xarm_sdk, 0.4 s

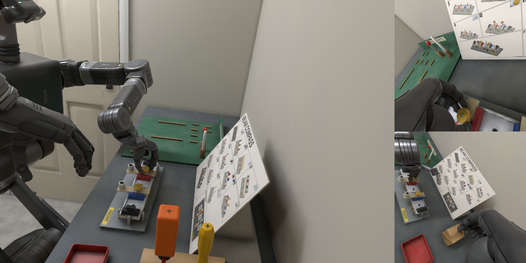R 518 -351 312, 0 0 -100, 64 77 0, 64, tips 14 7 124, 21 86 126, 4 87 125, -13 87 122, -27 89 109. L 494 38 76, 0 0 -100, -42 -91 0, 23, tips 15 -27 125, 24 -67 125, 6 -65 126, -10 -40 66, -21 -39 60. Base. Camera 846 -651 593, -23 87 -43, 94 31 11
right.set_servo_cartesian([518.3, -351.4, 311.6, 179.9, 0.0, 140.5])
right.set_gripper_position(569)
right.move_thumb(14.4, 7.1, 124.4)
right.move_index(20.9, 86.1, 125.9)
right.move_middle(3.8, 86.6, 125.5)
right.move_ring(-12.8, 87.1, 121.5)
right.move_little(-27.1, 89.0, 108.9)
left.set_servo_cartesian([494.2, 37.6, 75.6, 180.0, 0.1, -24.7])
left.set_gripper_position(208)
left.move_thumb(15.5, -27.2, 124.6)
left.move_index(23.6, -66.7, 125.2)
left.move_middle(6.4, -64.7, 125.6)
left.move_ring(-9.7, -40.2, 65.7)
left.move_little(-21.5, -39.4, 59.6)
base.move(0.0, 0.0, 0.0)

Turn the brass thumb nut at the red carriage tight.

right.set_servo_cartesian([518.3, -351.6, 311.6, 179.9, 0.1, 140.5])
right.set_gripper_position(567)
right.move_thumb(14.7, 6.7, 124.3)
right.move_index(20.9, 86.0, 125.9)
right.move_middle(3.8, 86.7, 125.5)
right.move_ring(-12.8, 87.2, 121.5)
right.move_little(-27.5, 89.0, 109.0)
left.set_servo_cartesian([494.9, 39.1, 75.7, 179.7, -0.1, -25.7])
left.set_gripper_position(173)
left.move_thumb(14.5, -27.2, 124.6)
left.move_index(23.6, -59.1, 125.2)
left.move_middle(6.4, -63.7, 125.0)
left.move_ring(-9.7, -40.3, 65.8)
left.move_little(-21.3, -38.6, 58.9)
